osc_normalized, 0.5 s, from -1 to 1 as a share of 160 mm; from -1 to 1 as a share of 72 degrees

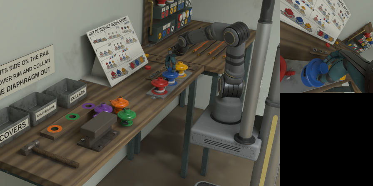R 406 -142 91, 0 0 -100, 75 -66 0, 40, tips 13 13 105, 20 65 105, 6 66 105. Base. Camera -262 1677 850, 38 -82 -42, -90 -43 4

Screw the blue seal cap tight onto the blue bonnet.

[-0.001, -0.003, -0.007, 0.001, 0.001, 0.698, 0.01, 0.000, 0.000, 0.000, 0.000, 0.000, 0.000, 0.000, 0.000, 0.000, 0.000, 0.000, 0.000]
